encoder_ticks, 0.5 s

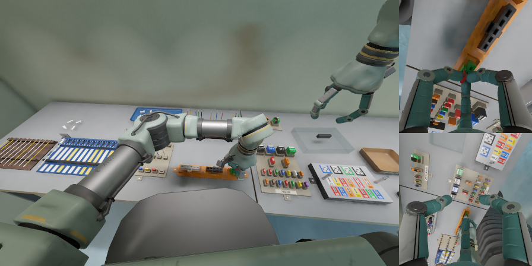R joints 139 69 -119 105 -117 129 9, 395 -427 289, 0 0 -100, -93 36 0, 58, tips 0 -37 146, 32 19 147, -32 18 147. L joints 77 -14 -88 91 -143 117 114, 348 -182 54, 2 -1 -100, 66 76 0, 5, tips 0 10 131, 12 -6 133, -8 -4 132. Torso joints 308. Base. Camera 104 -11 561, 67 -6 -74, -9 -100 0
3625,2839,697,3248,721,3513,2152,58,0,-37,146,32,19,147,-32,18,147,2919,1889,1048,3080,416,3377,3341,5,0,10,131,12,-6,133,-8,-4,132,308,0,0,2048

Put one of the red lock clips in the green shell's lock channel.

3625,2838,697,3247,721,3513,2151,58,0,-37,146,32,19,147,-31,18,146,2920,1892,1015,3087,431,3328,3353,0,0,7,129,2,1,125,-3,-6,130,308,0,0,2048
